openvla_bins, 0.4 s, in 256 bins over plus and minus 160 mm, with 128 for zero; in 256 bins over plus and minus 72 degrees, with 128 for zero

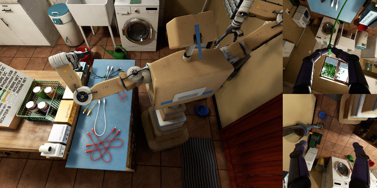R 618 -380 1077, 3 48 88, -97 23 -9, 126, tips 0 -74 146, 0 74 147. L -371 -276 990, 20 -41 89, -93 19 30, 6, tips 0 12 145, 0 -11 145. Base. Camera 1077, -3 -48 -88

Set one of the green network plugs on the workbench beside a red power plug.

128 128 128 128 128 128 255 128 128 128 128 128 128 127 108 66 154 141 131 0 128 128 128 128 128 128 128 128 128
